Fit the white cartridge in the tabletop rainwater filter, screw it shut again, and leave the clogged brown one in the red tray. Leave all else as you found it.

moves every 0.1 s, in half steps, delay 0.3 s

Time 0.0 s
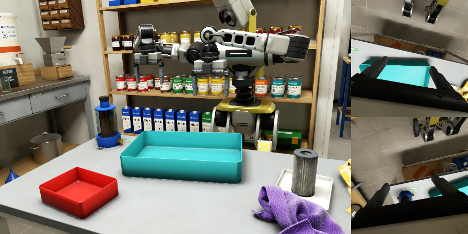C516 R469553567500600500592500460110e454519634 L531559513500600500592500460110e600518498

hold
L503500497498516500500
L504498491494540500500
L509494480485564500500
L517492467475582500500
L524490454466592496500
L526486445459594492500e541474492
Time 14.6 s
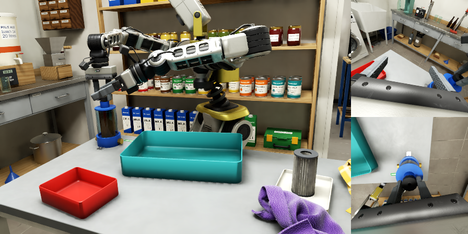C516 R428561523499600501401499512037e444504593 L437544470408539496496500600110e559511466

R498500500500386498500
R498500500500388498500
R498500500500388498500
R498500500500386498500
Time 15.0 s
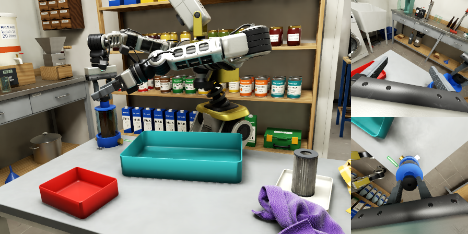C516 R428561523499600500425499433037e443506594 L437544470408539496496500600110e559511466

R498500500500386500500
R498500500500386500500e501500496
R498500500500386500500
R498500500500394500500
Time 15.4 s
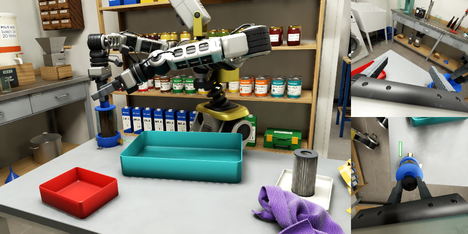C516 R428561523500600500501500400037e442509594 L437544470408539496496500600110e559511466

R498500500500434500500
hold
hold
R498500500500500500500
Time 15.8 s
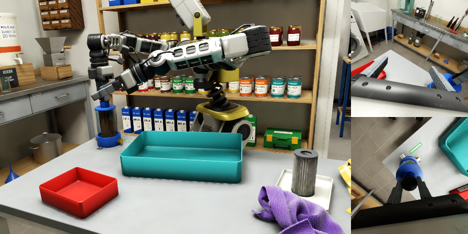C516 R428561523500600500575500433037e442509594 L437544470408539496496500600110e559511466

hold
hold
R500500500500500500500
hold
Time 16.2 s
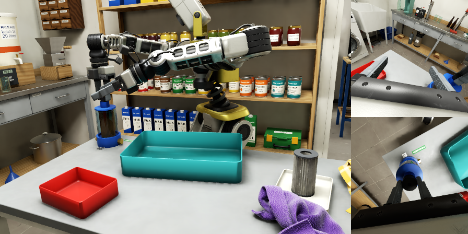C516 R428561523500600500581500442037e442510594 L437544470408539496496500600110e559511466

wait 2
R498500500500522500512
R498500500500546500500
R498500500500578500500
R500500500500604500500
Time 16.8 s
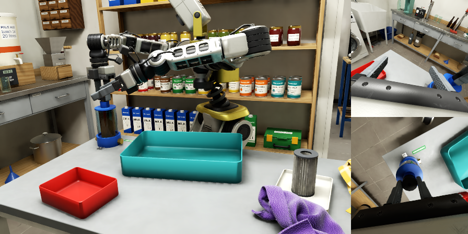C516 R428561523500600500580500440037e442510594 L437544470408539496496500600110e559511466

R502500500500616500500
R502500500500618500500
R500500500500620500500
R500500500500620500500
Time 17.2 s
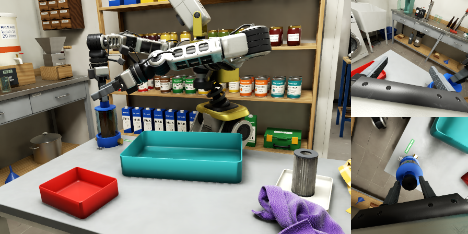C516 R427561523500600500529500404049e442509594 L437544470408539496496500600110e559511466

R500500500500620500500
R500500500500620498500e507486498
R500500500500620500500
R500500498500620500500
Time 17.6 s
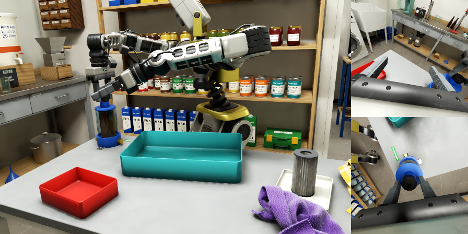C516 R427561523500600500443500418049e443508594 L437544470408539496496500600110e559511466

R500500498500618500500
R500500500500618500500
R500500500500620500500
R500500500500620500500
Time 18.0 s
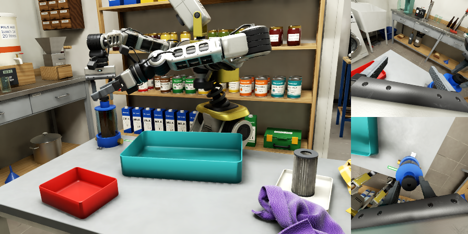C516 R427561523500600500400500494049e444505593 L437544470408539496496500600110e559511466

R500498500500620500500
R500500500500620500500
R500500500500620500500
R500500500502618500500
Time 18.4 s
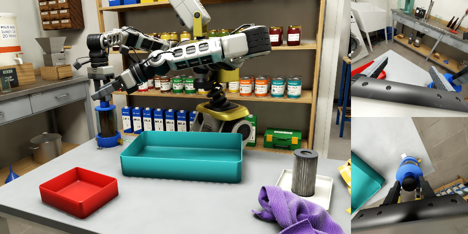C516 R427561523500600500433500574049e445503593 L437544470408539496496500600110e559511466

R500500500500618500500e512482495
R500500500500620500500
R500500500500620500500
R500500500500620500500
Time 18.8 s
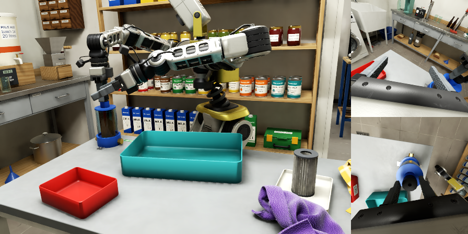C516 R427561523500600500516500599049e446501592 L437544470408539496496500600110e559511466

R500500500500620500500
R502500500500608498460
R500500500500550498460
R500500500500482500460
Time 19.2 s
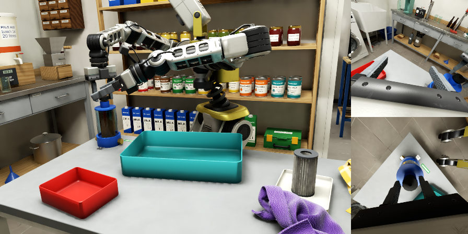C516 R427561523500600500587500549049e448498592 L437544470408539496496500600110e559511466

R498500500500428500490
R498500500500396500490
R498500500498382500490
R498500500498380500500
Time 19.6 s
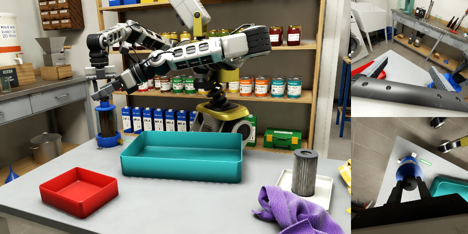C516 R428561523500600500595500531037e449497591 L437544470408539496496500600110e559511466

R498500500498380500500
R498500500498380500500
R498500500498380500500
R498500500498380500500
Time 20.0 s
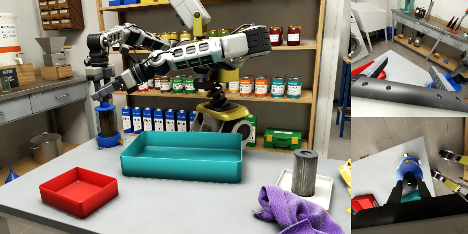C516 R428561523500600500538499593037e447500592 L437544470408539496496500600110e559511466

R498500500498380500500e495504503
R498500500498380500500
R498500500498380500500
R498500500498382500500
